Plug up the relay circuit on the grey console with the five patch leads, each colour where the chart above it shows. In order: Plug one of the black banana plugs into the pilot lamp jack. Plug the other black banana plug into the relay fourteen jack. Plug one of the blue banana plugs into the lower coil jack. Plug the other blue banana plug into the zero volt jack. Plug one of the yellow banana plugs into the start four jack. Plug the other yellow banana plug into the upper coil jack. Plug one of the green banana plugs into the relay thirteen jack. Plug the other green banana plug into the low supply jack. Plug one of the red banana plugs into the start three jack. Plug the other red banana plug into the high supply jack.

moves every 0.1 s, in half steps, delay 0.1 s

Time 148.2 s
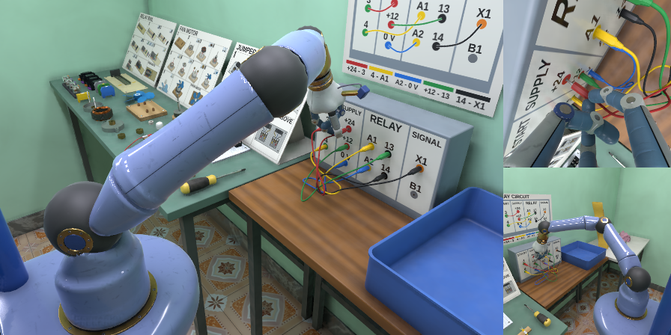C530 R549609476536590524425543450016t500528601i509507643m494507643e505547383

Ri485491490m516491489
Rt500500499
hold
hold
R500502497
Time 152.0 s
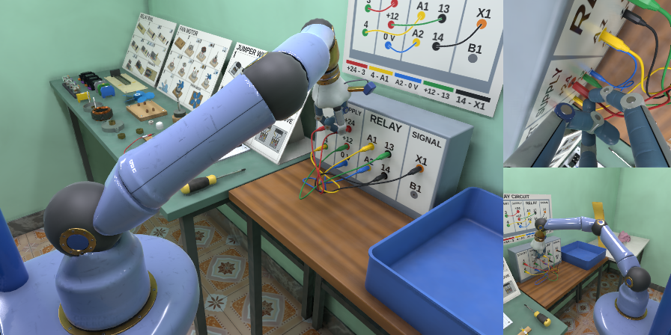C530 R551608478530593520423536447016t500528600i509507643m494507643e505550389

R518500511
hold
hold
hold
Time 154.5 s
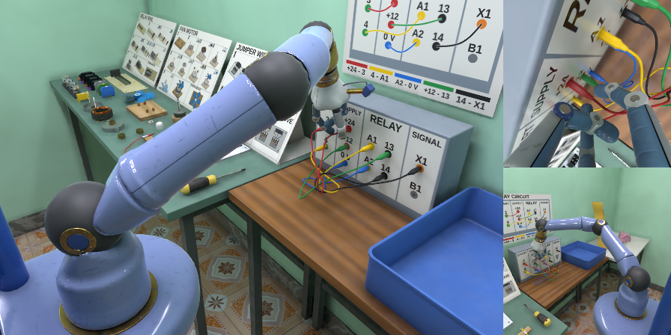C530 R550609477531593521423537448029t500528602i517509647m483510647e506549387

R489466491498502504500
R479444479497504508500
R469428468497510511500
R465432461499530517500
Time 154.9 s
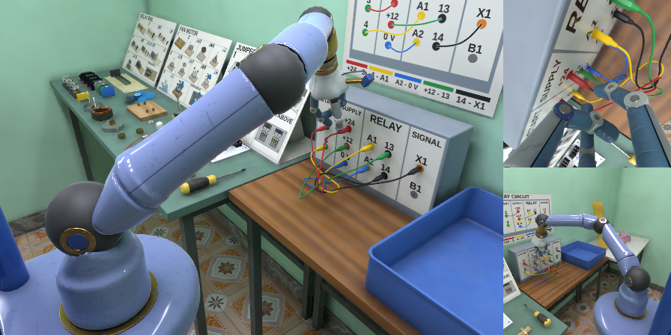C530 R546599473527595518420532450028t500528602i517509647m483510647e503544385

R468444461502548523500
R472458463503560524500
R472462463504564523500
R471466464502566520500
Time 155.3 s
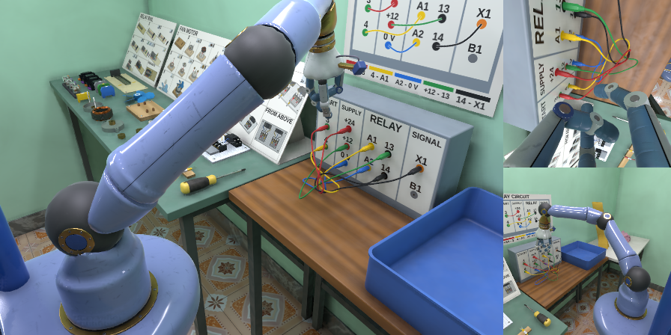C530 R539589465518598512403519487028t500528602i517509647m483510647e499538382

R471468461500566521500
R470470460499566520500
R466470456498566518500
R460468452495560515500
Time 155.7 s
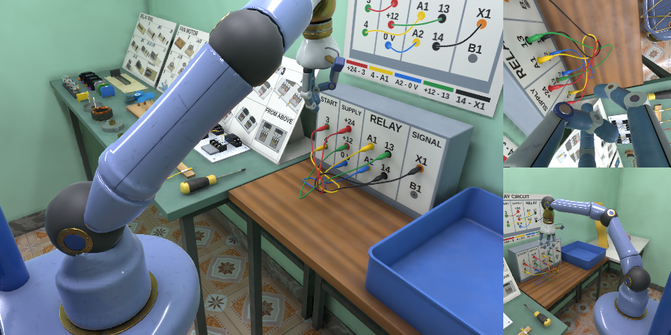C530 R532582456509599506406506534028t500528602i517509647m483510647e494533379

R458468449495554515500
R459468451495542512500
R463474455495528510500
R472482466495516507500
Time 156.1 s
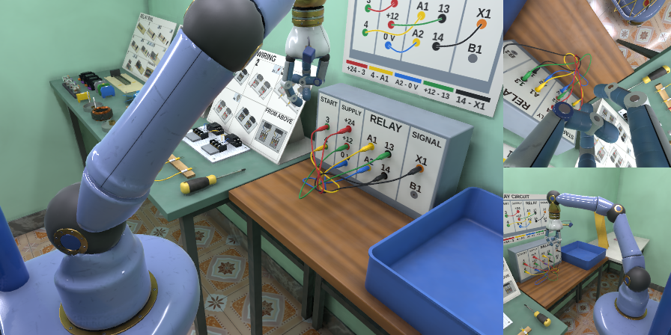C530 R524576446502600502421501561028t500528602i517509647m483510647e488526373

R482488476
R491494490e489490497
hold
hold
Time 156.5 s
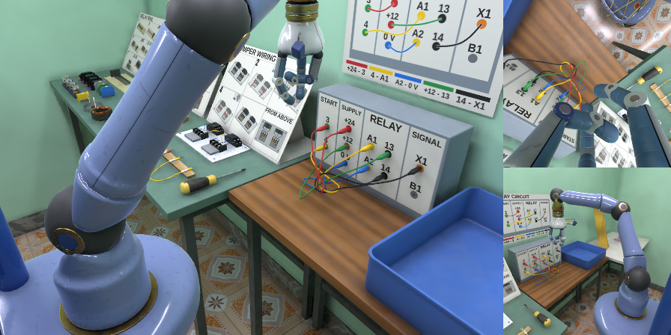C530 R521574443501600500423500564028t500528602i517509647m483510647e485524371

hold
hold
hold
hold
hold
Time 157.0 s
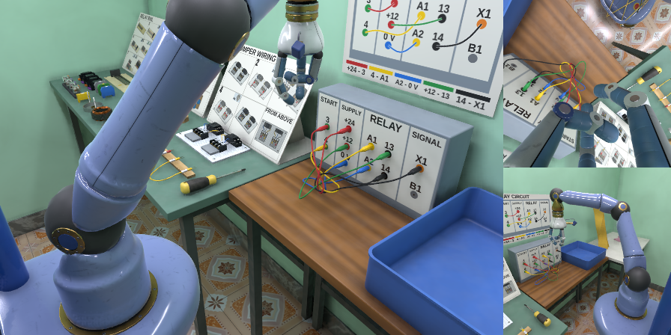C530 R521574443500600500423500564028t500528602i517509647m483510647e485524371

hold
hold
hold
hold
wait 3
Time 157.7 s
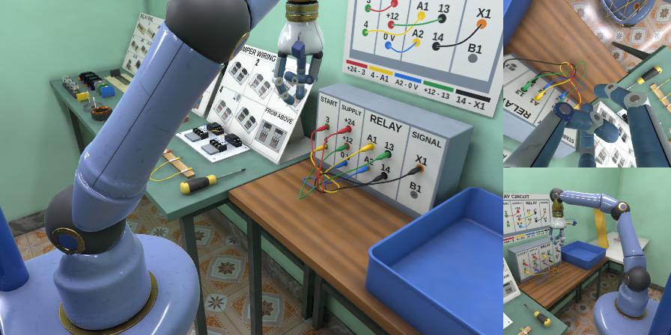C530 R521574443500600500423500564028t500528602i517509647m483510647e485524371

hold
